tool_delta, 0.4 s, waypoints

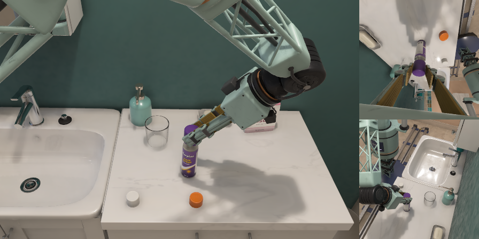R 63 588 643, -57 79 24, -40 -1 -92, 44. Camera 765, 2 64 76, 100 -3 0

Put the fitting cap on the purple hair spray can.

R514500518500500500488
